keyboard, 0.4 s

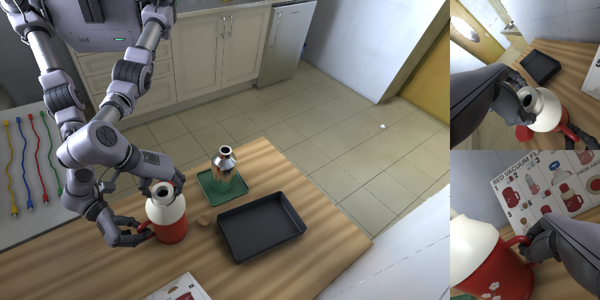R -185 688 288, 90 42 15, 16 1 -99, 0, tips 15 45 123, 21 52 125, 5 48 124, -12 43 56, -28 40 51. L -127 552 339, 0 100 -1, -97 0 -26, 53, tips 12 -11 124, 23 -80 125, 5 -79 125, -12 -42 56, -28 -40 51. Base. Camera 776, 5 74 67, 100 -7 0

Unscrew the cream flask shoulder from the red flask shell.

L> z16 thumb 2 10 0 index 1 -9 0 middle 0 -10 0 ring 0 3 6 little 0 2 5
